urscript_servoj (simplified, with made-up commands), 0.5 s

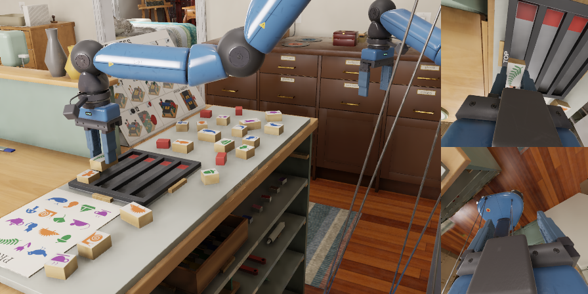R joints 0 -17 130 0 -113 0, 314 -215 106, 0 0 -100, 0 -100 0, 94. L joints 46 29 66 0 -95 -111, 445 598 67, 0 0 -100, -91 -42 0, 33. Torso joints 793. Base. Camera -480 929 456, 76 -54 -37, -59 -81 -3
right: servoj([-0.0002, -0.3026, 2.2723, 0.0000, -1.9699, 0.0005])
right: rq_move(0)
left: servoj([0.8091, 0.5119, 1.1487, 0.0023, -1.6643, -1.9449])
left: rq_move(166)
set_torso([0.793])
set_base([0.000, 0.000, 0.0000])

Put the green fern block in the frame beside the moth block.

left: servoj([0.8111, 0.5088, 1.1364, 0.0022, -1.6473, -1.9449])
left: rq_move(190)
